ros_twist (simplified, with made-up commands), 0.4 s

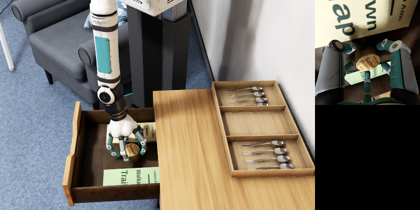R 429 333 31, 1 32 -95, 30 90 31, 81, tips 0 -49 147, 47 -15 146, 28 39 147, -28 39 147, -46 -15 146. Camera 957 931 1008, -54 -48 -69, -66 75 0

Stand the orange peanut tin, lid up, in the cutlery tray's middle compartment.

twist: {linear: {x: 0.001, y: 0.000, z: -0.004}, angular: {x: 0.00, y: 0.00, z: 0.00}}
gripper: {position: 0.066}
thumb: {thumb_x: 0.000, thumb_y: 0.013, thumb_z: 0.000}
index: {index_x: -0.010, index_y: 0.001, index_z: 0.000}
middle: {middle_x: -0.007, middle_y: -0.010, middle_z: 0.000}
ring: {ring_x: 0.007, ring_y: -0.012, ring_z: 0.000}
little: {little_x: 0.009, little_y: 0.005, little_z: 0.000}
